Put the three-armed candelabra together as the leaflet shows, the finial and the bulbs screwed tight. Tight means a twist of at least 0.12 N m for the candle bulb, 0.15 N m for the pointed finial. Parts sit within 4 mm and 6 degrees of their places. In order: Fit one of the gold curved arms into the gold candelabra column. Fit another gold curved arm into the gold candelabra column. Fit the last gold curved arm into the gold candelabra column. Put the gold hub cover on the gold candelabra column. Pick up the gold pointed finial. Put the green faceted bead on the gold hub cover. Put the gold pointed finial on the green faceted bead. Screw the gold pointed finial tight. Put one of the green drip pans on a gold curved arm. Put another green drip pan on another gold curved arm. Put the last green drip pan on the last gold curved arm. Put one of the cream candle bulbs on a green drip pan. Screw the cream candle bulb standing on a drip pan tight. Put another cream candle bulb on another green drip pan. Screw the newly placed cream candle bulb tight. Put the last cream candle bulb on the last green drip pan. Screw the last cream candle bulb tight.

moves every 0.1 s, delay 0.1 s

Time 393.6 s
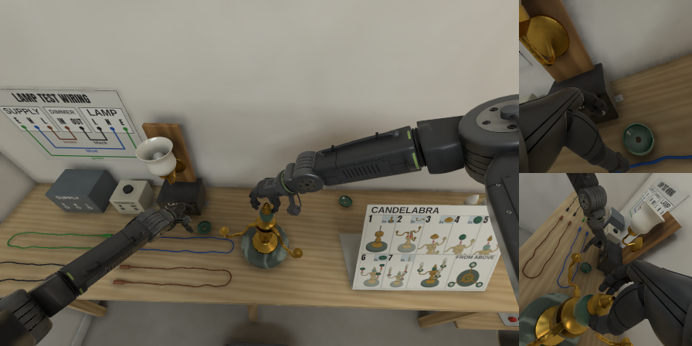C549 R507631336502600498407502536036t512515604i520563606m505564605r492534556l482533550e585545304 L442672348530595507523499403070t512502605i520420605m505420606r492466555l482468550e402604259 E503549

R501499499500483500500
R499499499500483500500
R499500499500484500500
R500500499500475500500
R501500499500459500500
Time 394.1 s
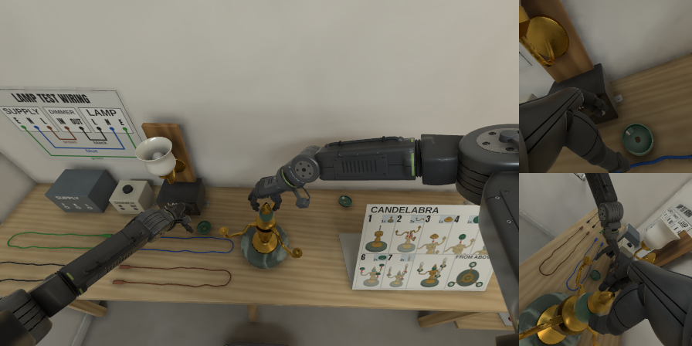C549 R507631336502600498401502513036t512515604i520563606m505564605r492534556l482533550e587554303 L442672348530595507523499403070t512502605i520420605m505420606r492466555l482468550e402604259 E503549

R500500499500447501500
R499499499500445501500e465521509
R498499498500455502500
R498498498500472501500
hold
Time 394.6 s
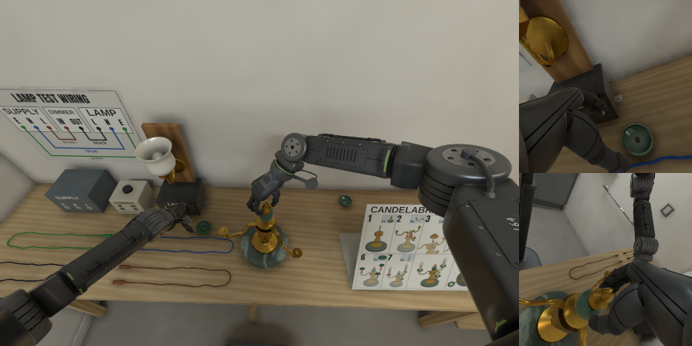C549 R507631336502600499412502453036t512515604i520563606m505564605r492534556l482533550e578564305 L441672348530595507523499403070t512502605i520420605m505420606r492466555l482468550e402604259 E503549

hold
hold
hold
R502499497t500503500i500496500m501498500
R502498495t500505500i500494500m501496500
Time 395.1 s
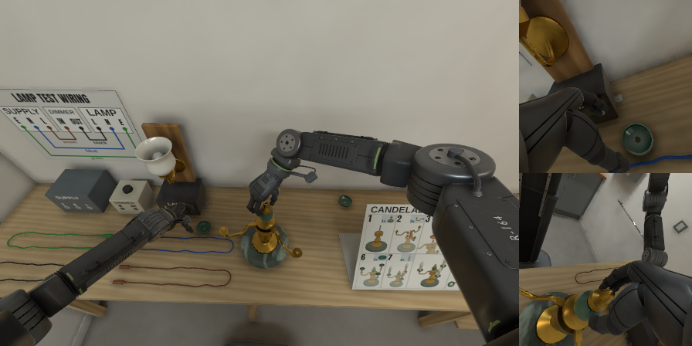C549 R506631336502600500418502443036t512515604i520563606m505564605r492534556l482533550e575564306 L441672348530595507523499403070t512502605i520420605m505420606r492466555l482468550e402604259 E503549

R503498495i500494500m500496500
R502498496500501500500t500504500i500494500m500496500
Rt500504500m500496501
R501499498500503500500t500504500i500499499m500496500
R502499499500514500500t501500500m500495500
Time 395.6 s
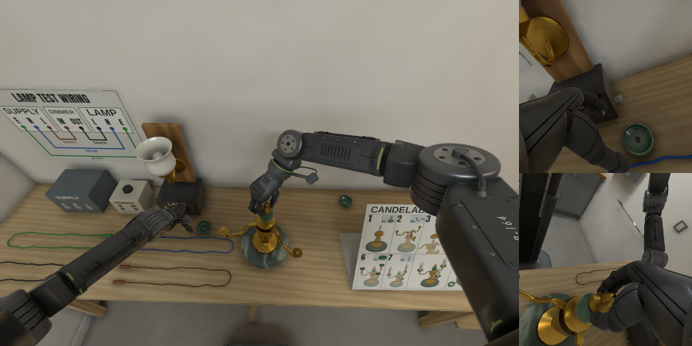C549 R507631335502600500418502443025t512520605i521557606m505559605r492534556l482533550e577564305 L441672348530595507523499403070t512502605i520420605m505420606r492466555l482468550e402604259 E503549

R502500499500528500500m500494500
R502500498500546500500t501502500i499499500m500499500e531486491
R503500498500558500500t501511498i499495499m500497498r500500499
R502499497500557501500t501519494i498491498m499493496r500500497l500500498e521461496
R502498497500549502500t502523492i498488497m499490495l501500498
